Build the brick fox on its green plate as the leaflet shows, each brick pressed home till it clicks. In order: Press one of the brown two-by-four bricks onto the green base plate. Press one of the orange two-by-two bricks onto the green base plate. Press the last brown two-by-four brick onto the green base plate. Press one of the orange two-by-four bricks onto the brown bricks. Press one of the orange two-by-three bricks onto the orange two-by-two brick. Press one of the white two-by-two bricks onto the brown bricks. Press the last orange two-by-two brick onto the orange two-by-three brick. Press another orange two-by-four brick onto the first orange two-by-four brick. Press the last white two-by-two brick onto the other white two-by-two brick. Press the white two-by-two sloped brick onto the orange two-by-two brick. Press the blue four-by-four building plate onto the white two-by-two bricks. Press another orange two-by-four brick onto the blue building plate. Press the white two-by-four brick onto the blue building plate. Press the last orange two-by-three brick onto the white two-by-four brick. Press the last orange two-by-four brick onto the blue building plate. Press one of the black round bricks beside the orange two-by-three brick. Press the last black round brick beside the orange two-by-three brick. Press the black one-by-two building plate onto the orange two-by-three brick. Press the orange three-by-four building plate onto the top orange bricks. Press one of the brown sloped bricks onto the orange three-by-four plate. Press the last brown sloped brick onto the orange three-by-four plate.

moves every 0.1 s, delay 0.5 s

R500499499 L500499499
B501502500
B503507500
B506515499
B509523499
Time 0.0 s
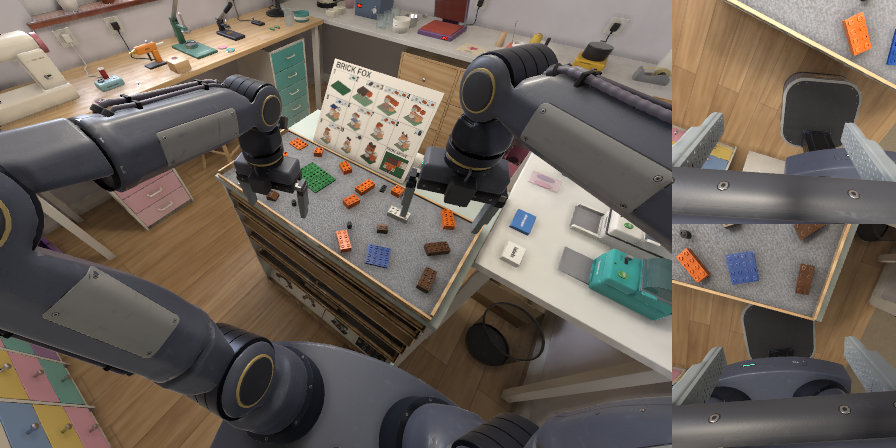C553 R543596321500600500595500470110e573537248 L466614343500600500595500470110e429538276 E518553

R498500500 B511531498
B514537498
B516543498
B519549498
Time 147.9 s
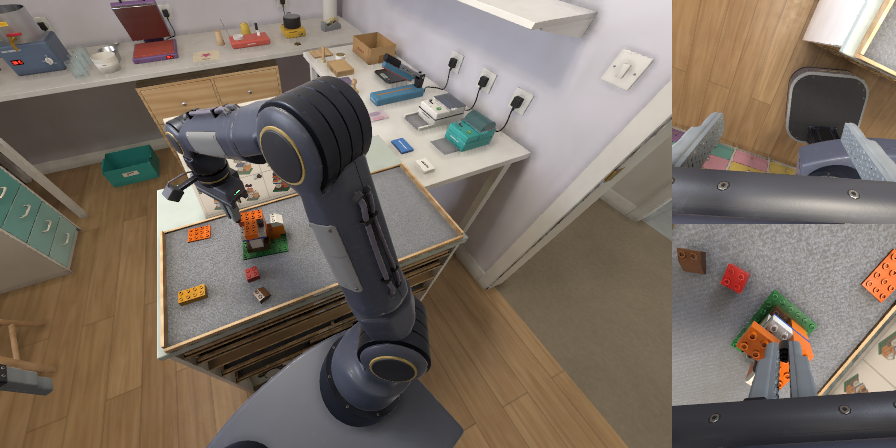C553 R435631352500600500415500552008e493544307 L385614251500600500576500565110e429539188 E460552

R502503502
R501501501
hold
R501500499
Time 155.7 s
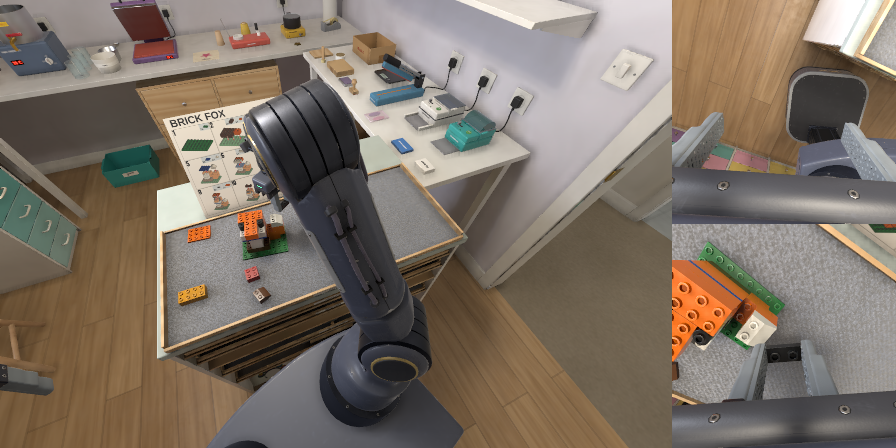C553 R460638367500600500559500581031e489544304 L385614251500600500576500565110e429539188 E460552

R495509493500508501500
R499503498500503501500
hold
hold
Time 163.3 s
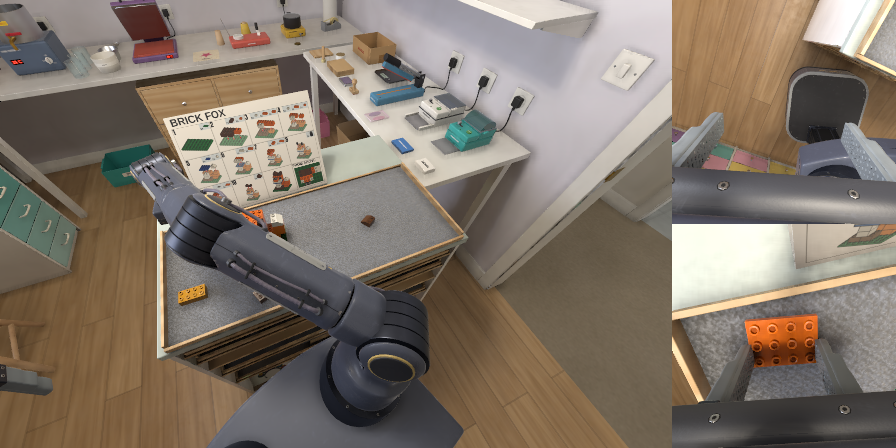C553 R396661363500600500596500528056e450585308 L385613250500600500576500565110e430539188 E460552

R554475493500502500500
R558481492500502500500e529463480
R558488492e528470482
R555493493500501499500
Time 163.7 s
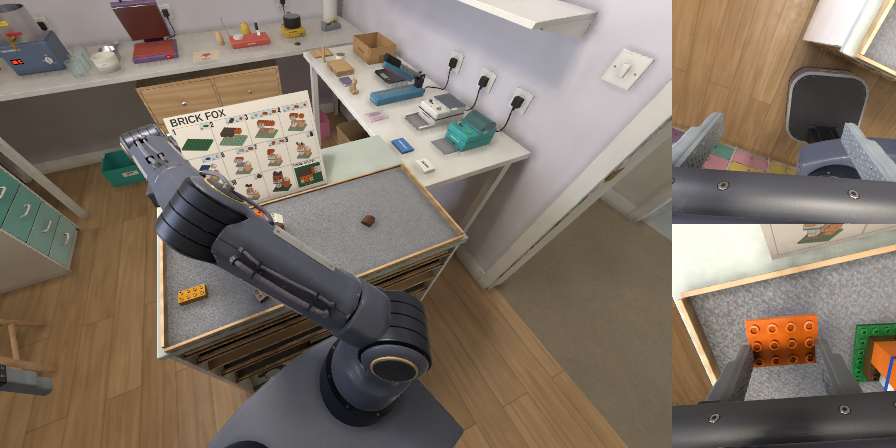C553 R404642362499600501596501527056e455573304 L385613250500600500576500565110e430539188 E460552

R541502495
R525507497500501499500
R513507498
hold
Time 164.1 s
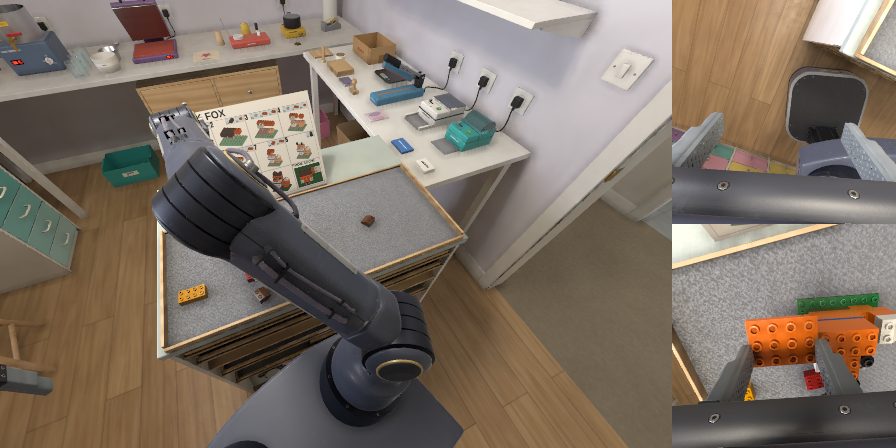C553 R427632359499600500597501524056e467556296 L385614251500600500576500565110e430539188 E460552

hold
hold
R501507500
R502513499
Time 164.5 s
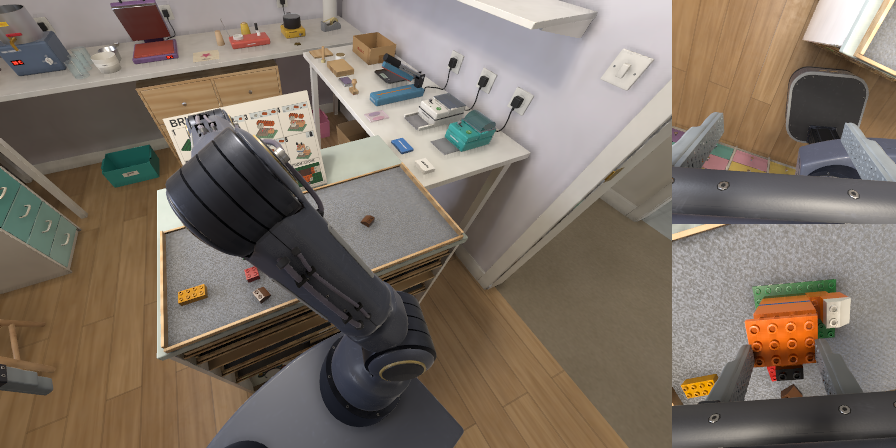C553 R441633357500600500597500523056e476548292 L385614251500600500576500565110e429539188 E460552

R502511500
R502504501
R500502501
R499502501
R499502500
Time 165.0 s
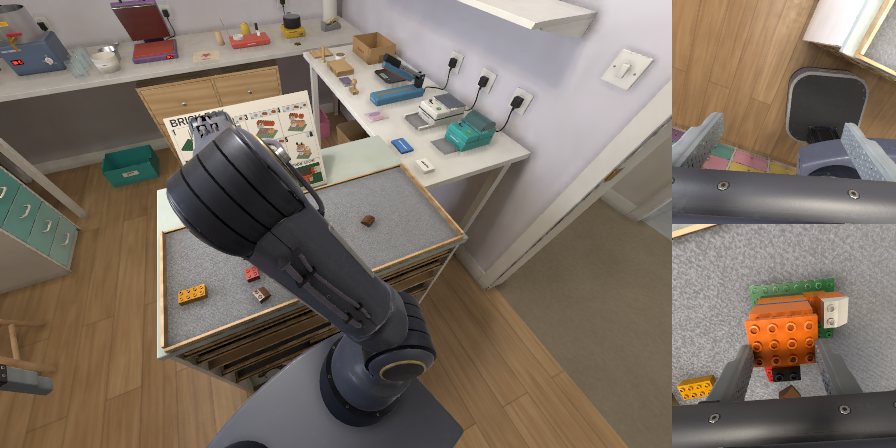C553 R442635357500600500597500523056e476548292 L385614251500600500576500565110e429539188 E460552

R500502498
R501505498
R502509499
R502515499
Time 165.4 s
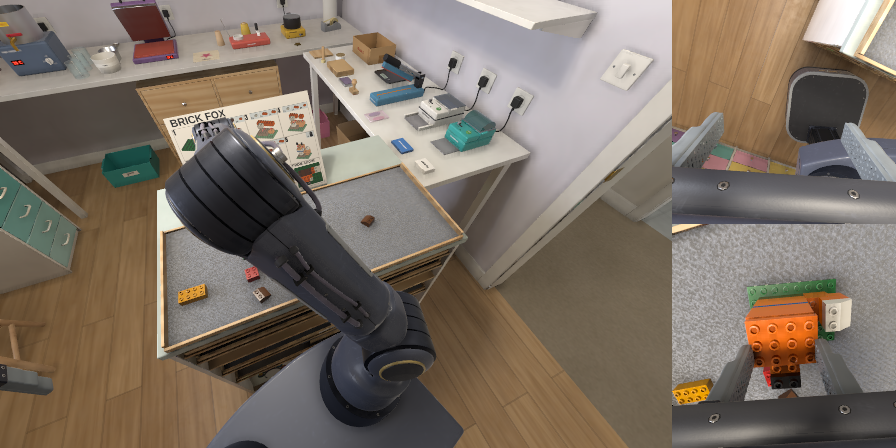C553 R442637357500600500597500523056e475549293 L385614251500600500576500565110e429539188 E460552

R502519500
R502518500
hold
hold
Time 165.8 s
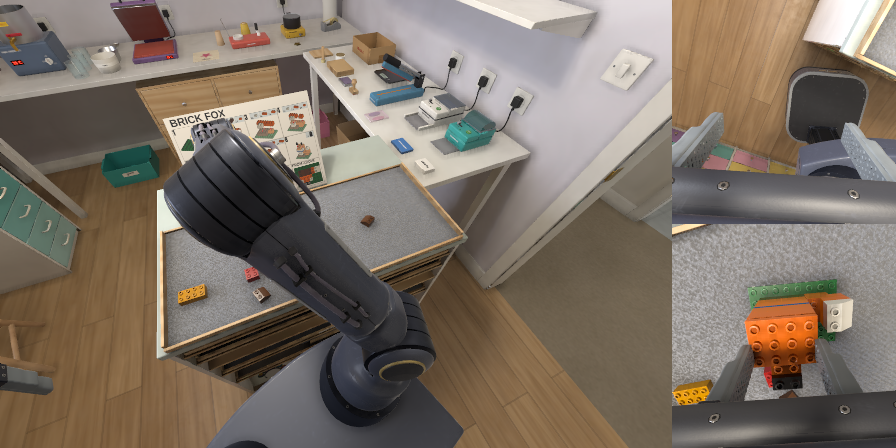C553 R441638357500600501597499523056e475549292 L385614251500600500576500565110e429539188 E460552

R501510499
R501504499
R501508499
R501513499
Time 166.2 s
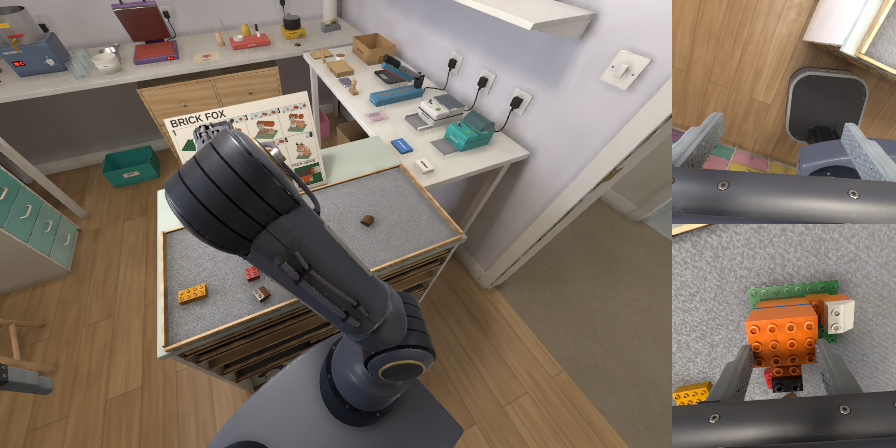C552 R441639358500600501597500523057e474549294 L385614251500600500576500565110e429539189 E460552

R501516500
R501519500e491506502
R501520500e491506502
Re493506502
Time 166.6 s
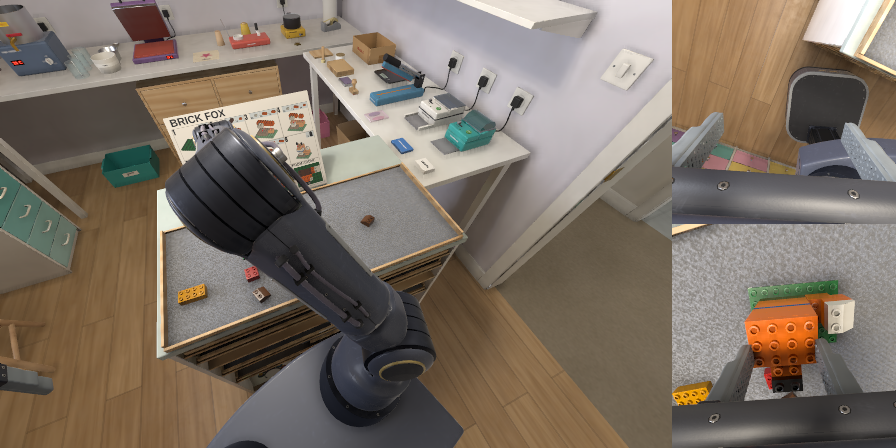C553 R441638357500600501597500523057e475549293 L385614251500600500576500565110e429539188 E460552

hold
hold
R501509499
R501501499499500500511
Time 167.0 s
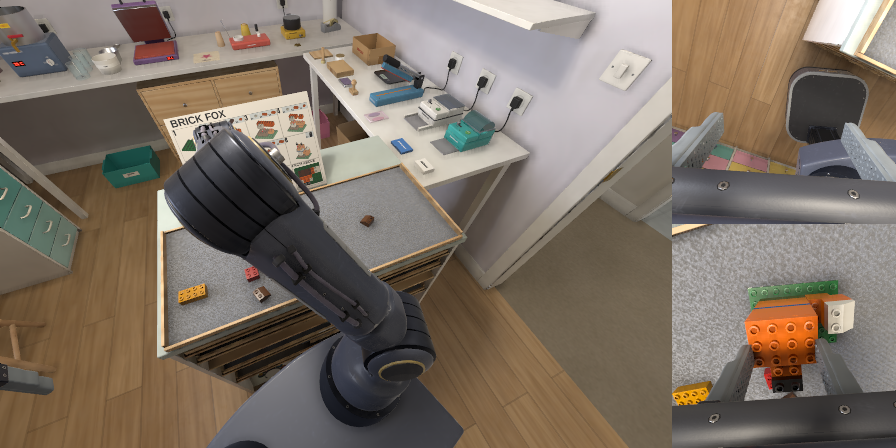C552 R441639358500600501597500523057e474549294 L385614251500600500576500565110e429539189 E460552

R501499499
hold
hold
R502499500
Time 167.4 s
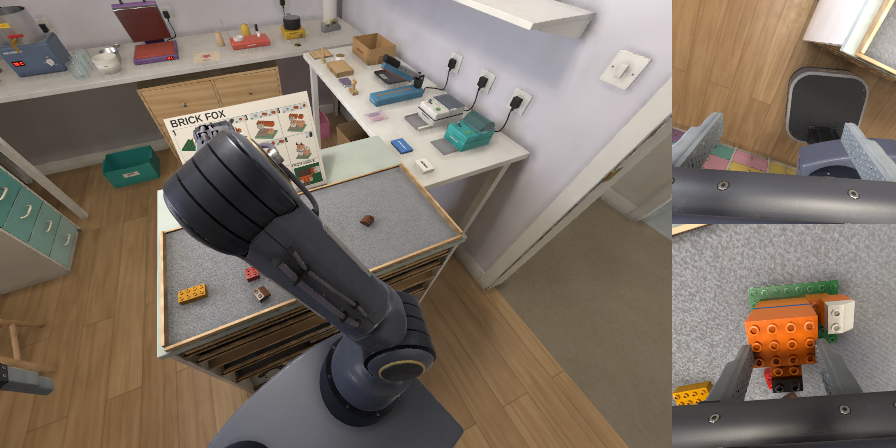C552 R441639358500600501597500523057e474549294 L384614251500600500576500565110e429539189 E460552

hold
R501498500
R501493499
R503487500
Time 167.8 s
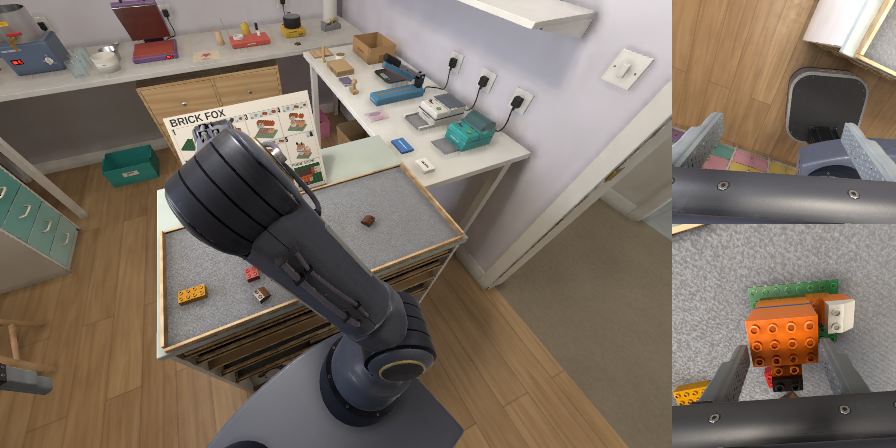C553 R442638357500600500597500523068e475549292 L385613251500600500576500565110e429539188 E460552

R515483503500497500500
R530484507500493500478
R548495511500488500500e526487507
R560508514500485500500
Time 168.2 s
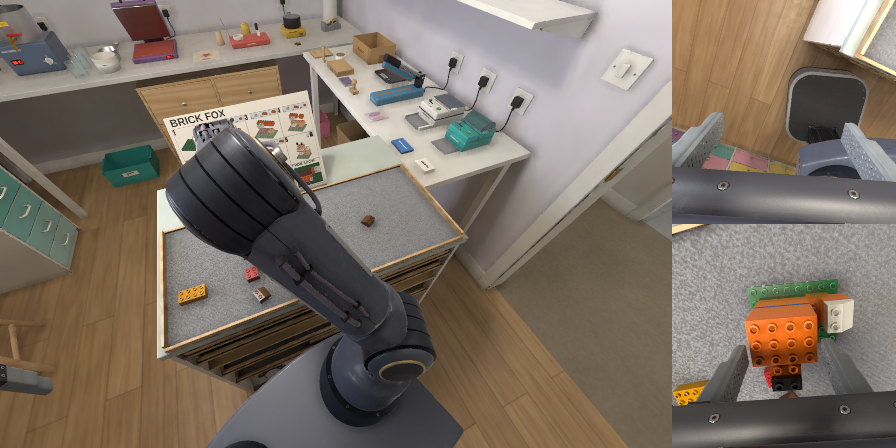C553 R442638357500600500597500523068e475549292 L385613251500600500576500565110e429539188 E460552

R565516516500485500500
R565519516500485500500
R565520515500484499500
R564520515500484499500e526498522
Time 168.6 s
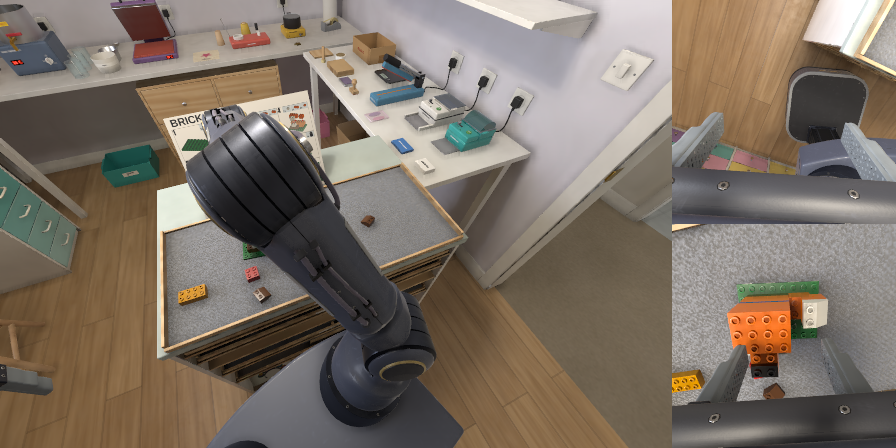C553 R450631359500600500595500530068e481545293 L385614251500600500576500565110e430539188 E460552

R564520515500484500500e525500522
R565520515500484500500
R563519515500485500500
R561519515501485499500
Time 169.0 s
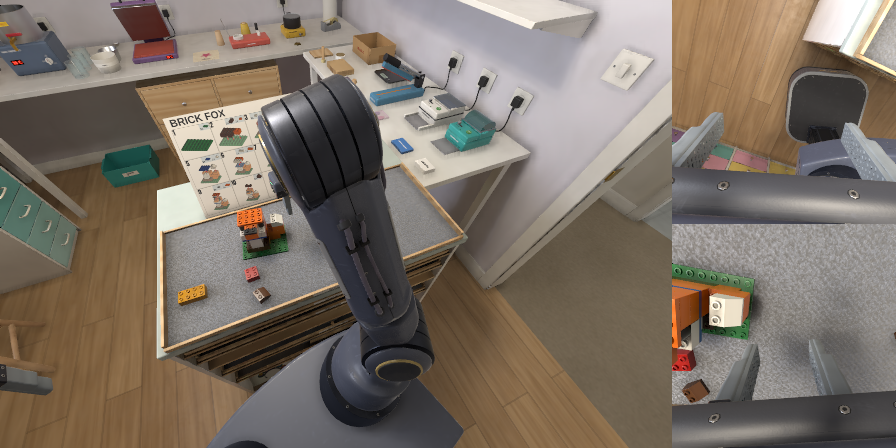C553 R477638365499600500586501551046e495540299 L385613251500600500576500565110e429539188 E460552

R548515512501488499500
R533510507500492500500
R518505503500495500500
hold
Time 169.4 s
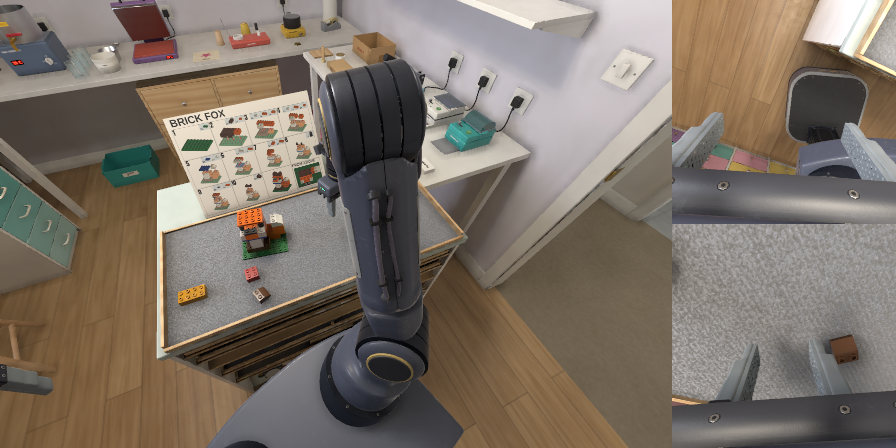C553 R504647372499600499572501569046e506540309 L385614251500600500576500565110e429539188 E460552

hold
hold
hold
hold
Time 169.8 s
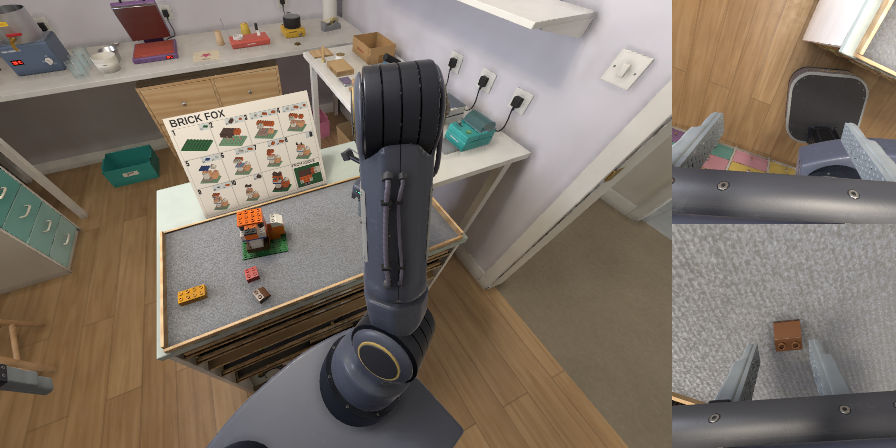C553 R522653377499600499561501579046e514543318 L385614251500600500576500565110e429539188 E460552

R500499499
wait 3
R500508498
R500517498
R500522499
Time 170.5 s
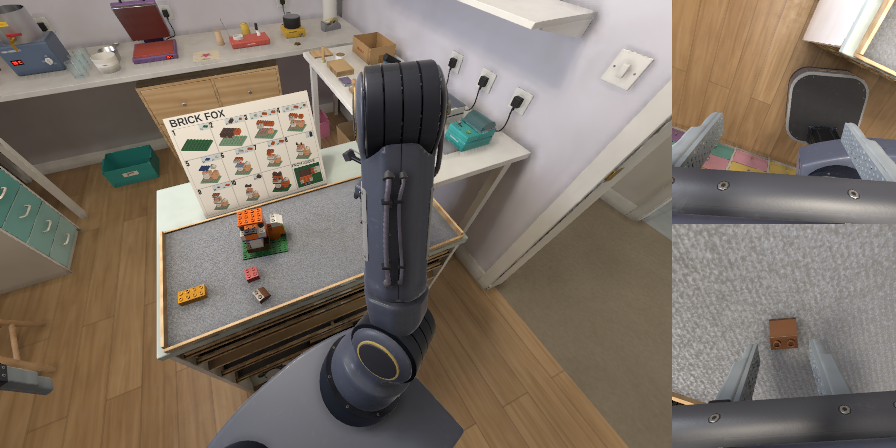C553 R522653377500600500560500580046e515543318 L385614251500600500576500565110e429539188 E460552

R501522499
R501518499
R501513499501501500460
R500507499501501500460e494504505
R500503499500500500460
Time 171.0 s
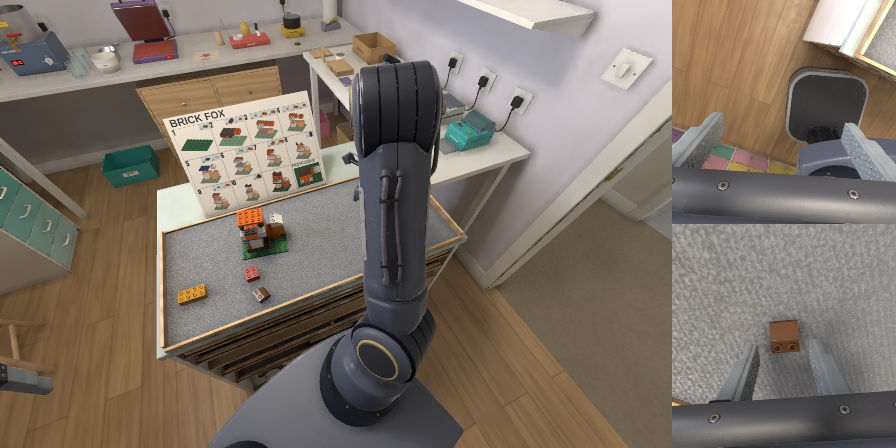C553 R522657377500600500560500580046e514544320 L385614251500600500576500565110e429539188 E460552

R500501499
hold
R501499499500500500466
hold
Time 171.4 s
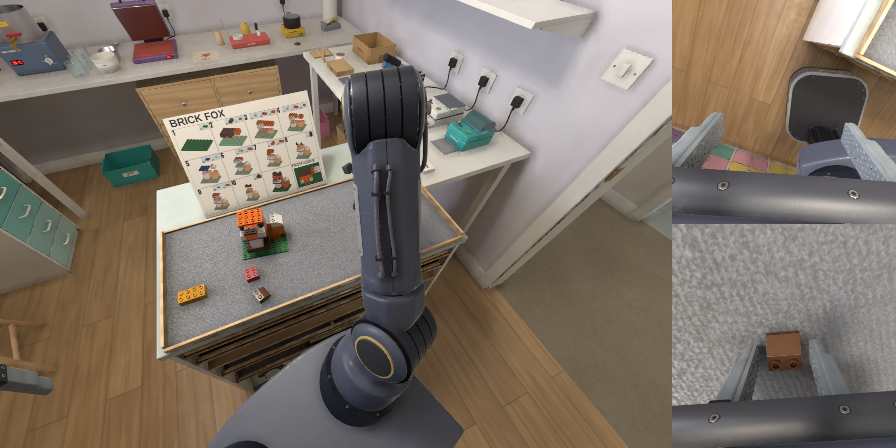C553 R522665377500600500560500580046e512548325 L385614251500600500576500565110e429539188 E460552

hold
hold
hold
hold
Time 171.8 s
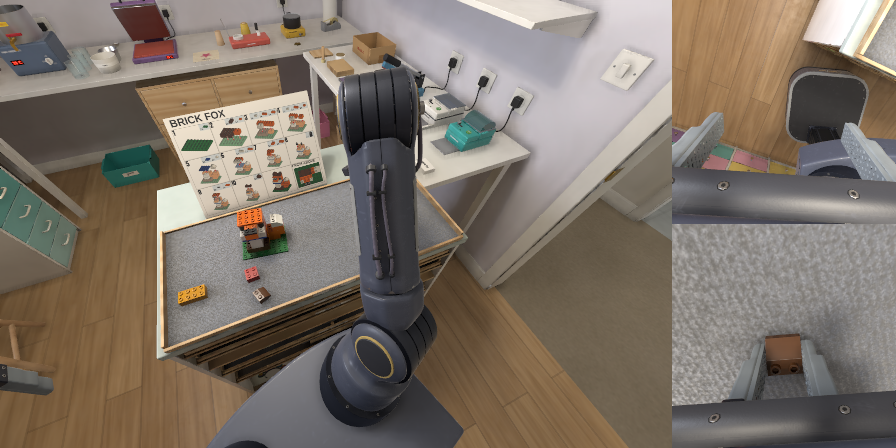C553 R522666377500600500560500580031e511548326 L385614251500600500576500565110e429539188 E460552

hold
R500493499
R498485499500499500500
R486475497500496500500
R472469494500491500500
R456469490500485500500
R445472488500482500500
R439474487500480500500
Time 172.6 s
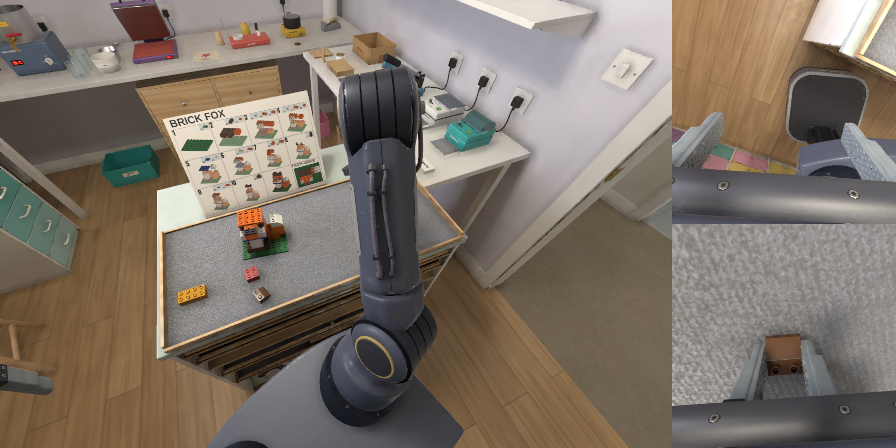C553 R522665376500600500560500580030e511548325 L385614251500600500576500565110e429539188 E460552

R437475487500480500500e487495482
R439476487500480501500e484498486
R439476487500480501500
R439476487500480500500
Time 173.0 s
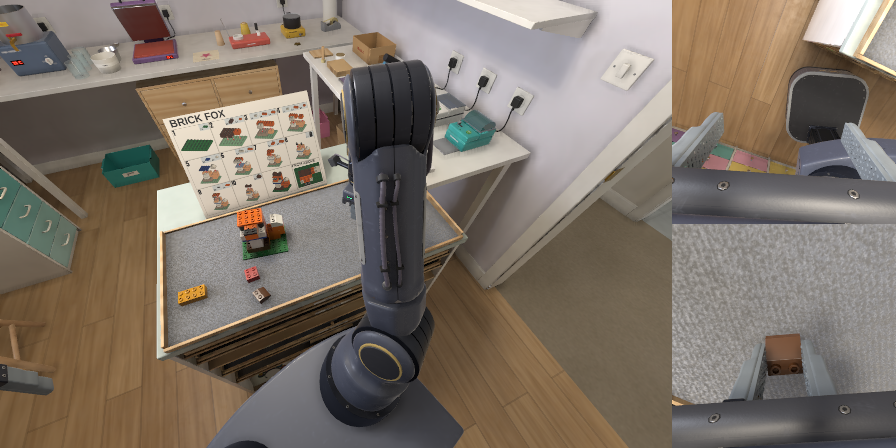C553 R511653375500600500550500587030e511542316 L385614251500600500576500565110e429539188 E460552

R439477487500480500500
R439479487500480500500
R442482488500481501500
R456493490499485501500
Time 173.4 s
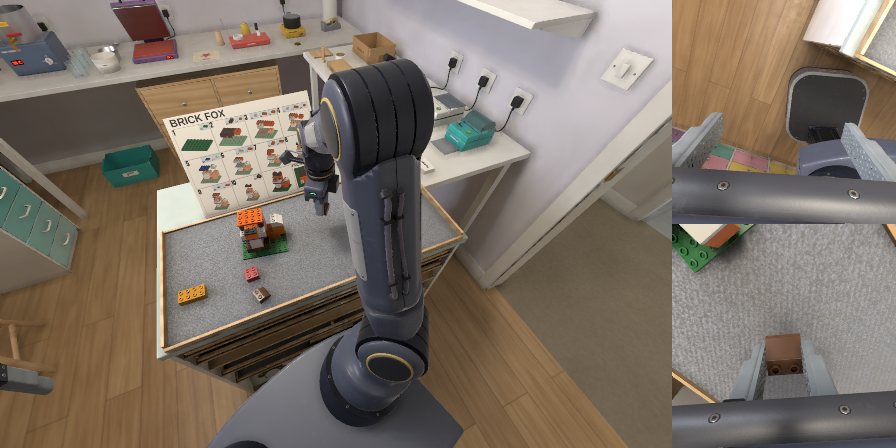C553 R485643369500600500523500597030e507540308 L385614251500600500576500565110e429539188 E460552

R472502494499490501500
R487505497
hold
hold
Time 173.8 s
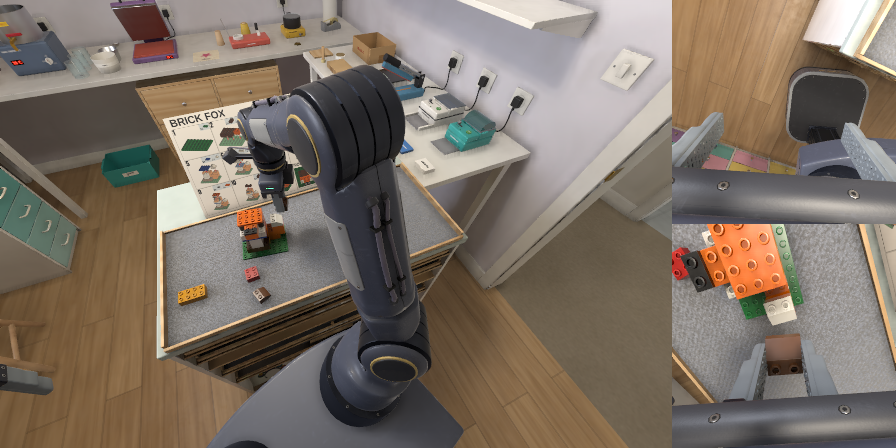C553 R458633364501600500493500600030e499541306 L385614251500600500576500565110e429539188 E460552

R501499500
R501500500
R500506500501499500500
R500512499e492503499
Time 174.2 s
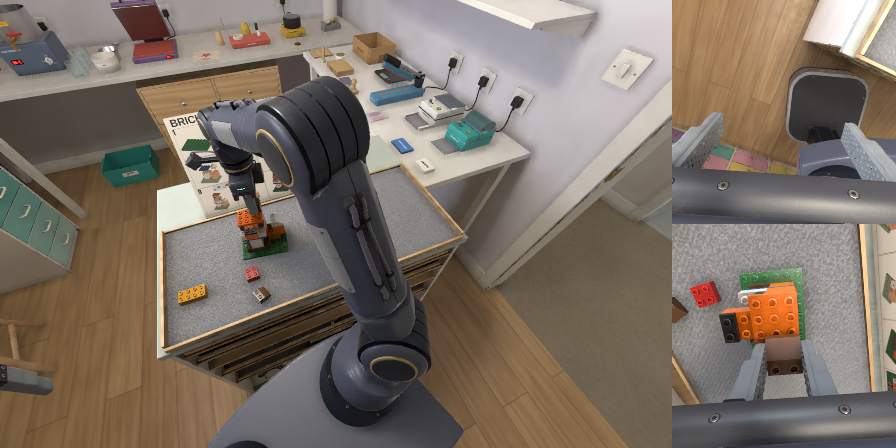C553 R445632361500600499477501597030e492544306 L385614251500600500576500565110e430539188 E460552

R501510500
R502504501
R501501501
R500500500
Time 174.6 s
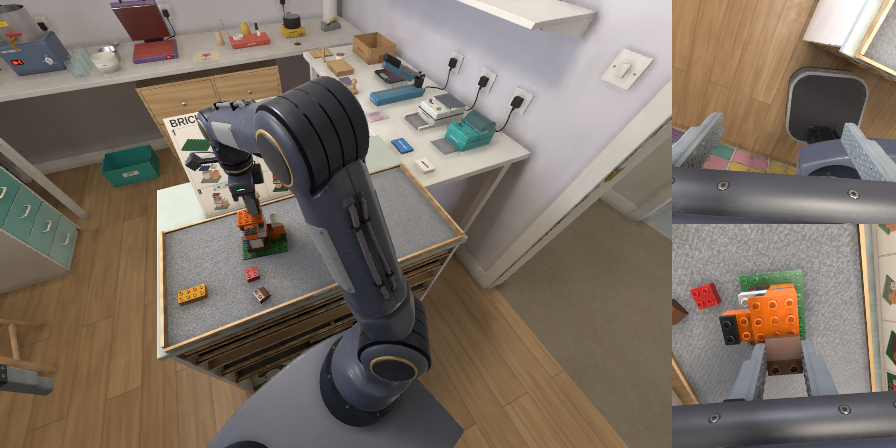C553 R445633361500600500477500597030e492544306 L385614251500600500576500565110e429539188 E460552

R499500499
R499501498
R501503498500500500500
R502505499
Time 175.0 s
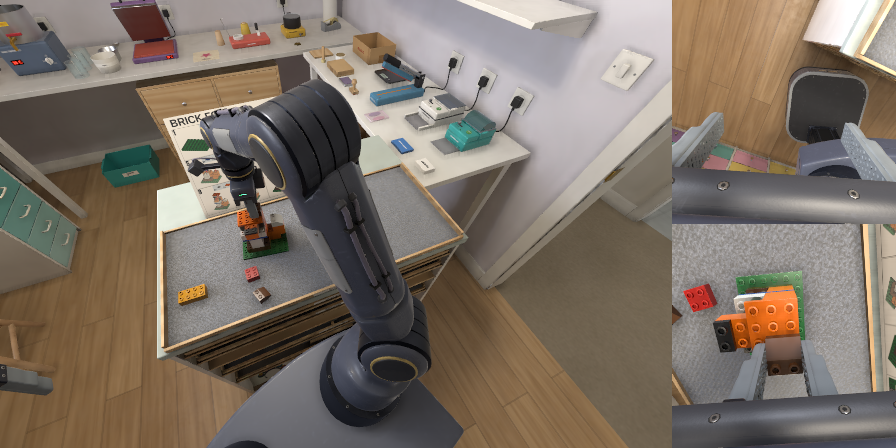C553 R444636362500600500477500597030e490544306 L385614251500600500576500565110e429539188 E460552

R501508499
R501510499
R501509499
hold
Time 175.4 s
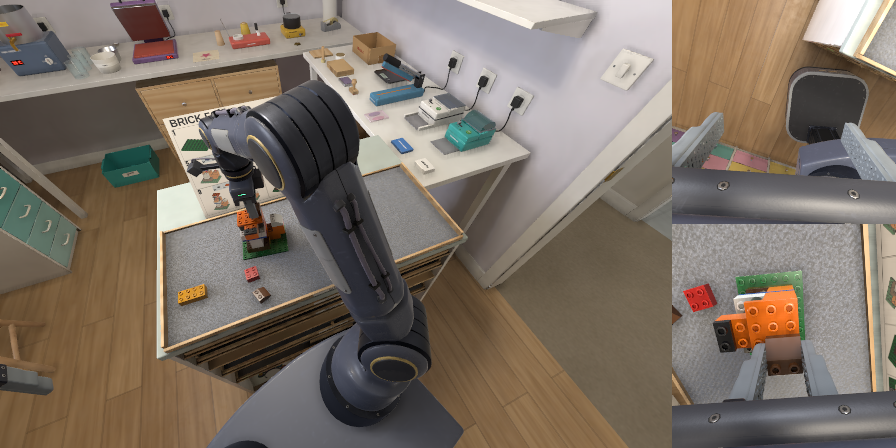C553 R444636361500600500477500597030e490545306 L385614251500600500576500565110e429539188 E460552

hold
R501504499
R501500499500500500511
R501499499
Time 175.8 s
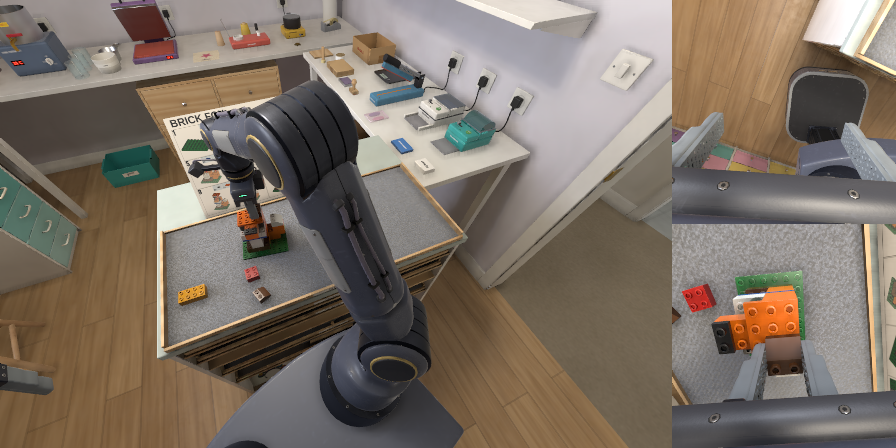C553 R444637362500600500477500597030e489545307 L385614251500600500576500565110e429539189 E460552

hold
hold
R501497499
R501487500
R501476499
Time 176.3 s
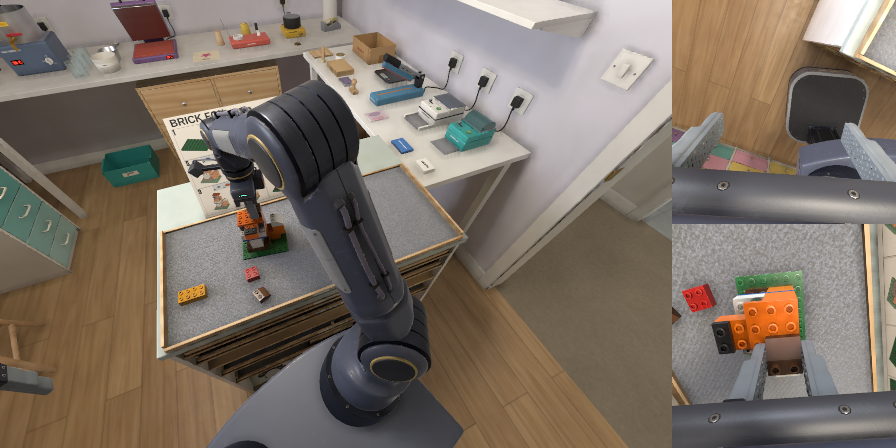C553 R444637361500600500477500597032e490545307 L385614251500600500576500565110e429539188 E460552

R502473495500498500500
R502477487500496500504
R504491472500491500500
R507506457500485500500
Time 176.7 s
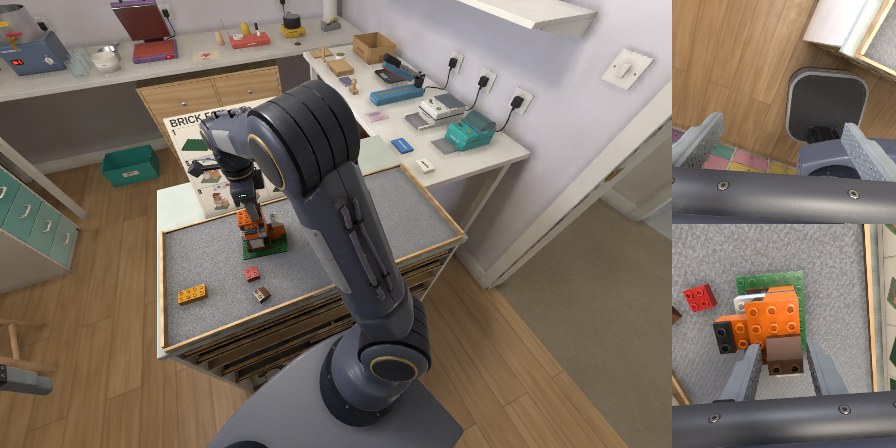C553 R444636361500600500477500597041e490545306 L385613251500600500576500565110e429539188 E460552

R508517448500482500500e520489482
R509523445500481500500e517491483
R508527447500482500500e513494487
R508529449499482500500e508496490
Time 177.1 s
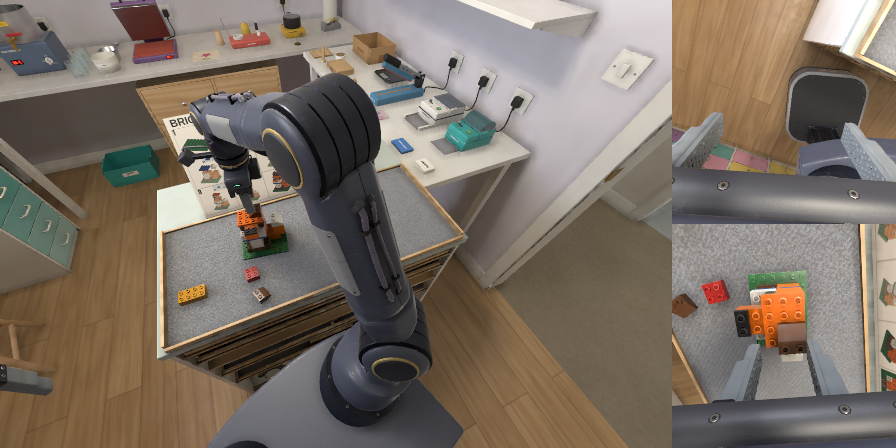C553 R445626358500600500473500596042e494542304 L385614251500600500576500565110e429539188 E460552

R508533454499484500500
R507534461500487500500
R505531474500491500500
R502523487
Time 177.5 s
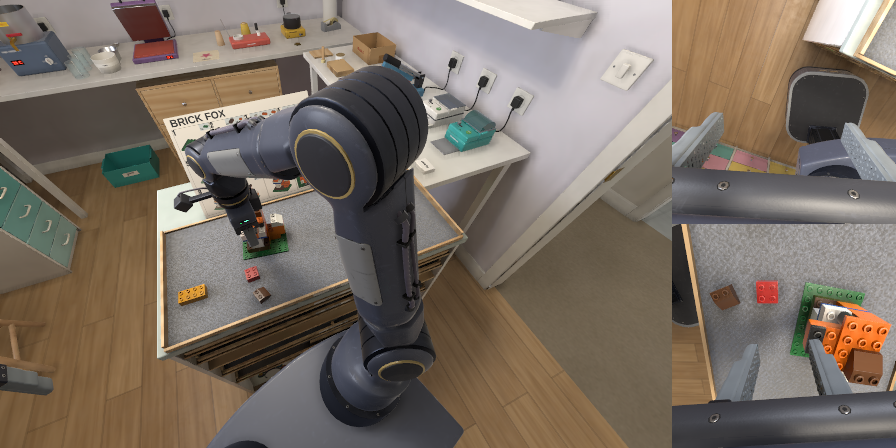C553 R448634337500600501449499586045e503538297 L385614251500600500576500565110e429539188 E460552

R501513495499499500500
hold
hold
hold
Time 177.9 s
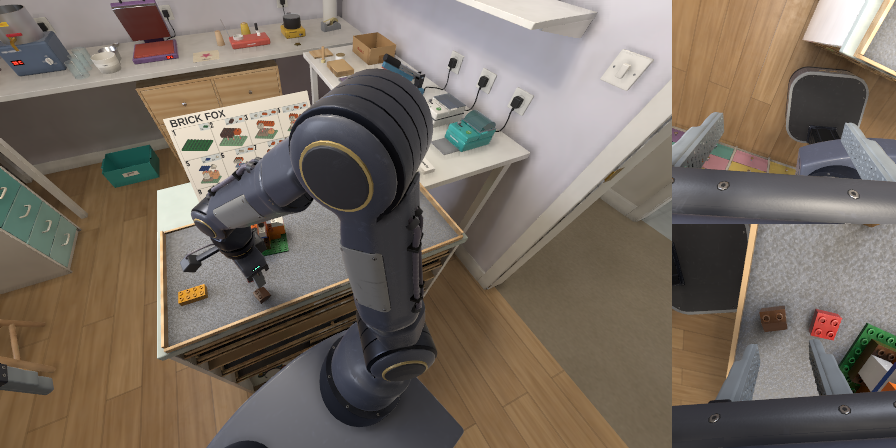C553 R450648318500600501431500573045e503537293 L385614251500600500576500565110e429539188 E460552

hold
hold
R501499501
hold
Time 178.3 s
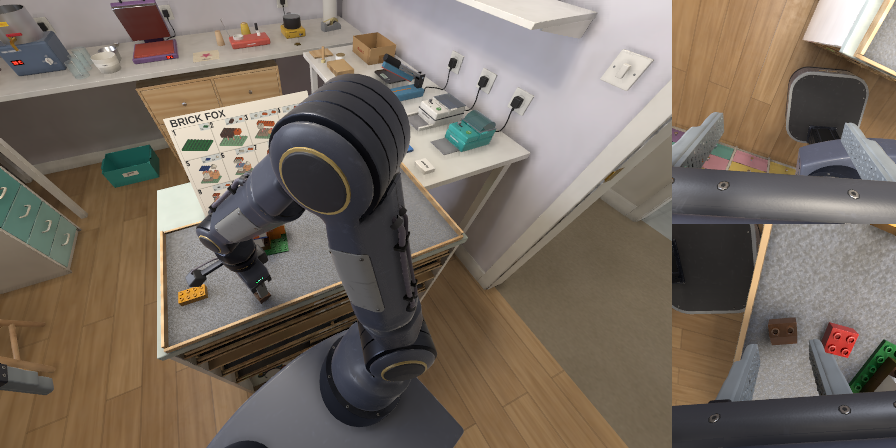C553 R450653316500600500430500571045e499538294 L385614251500600500576500565110e429539188 E460552

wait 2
R502508499
R502517499
R502522499
R501522499
R501518499
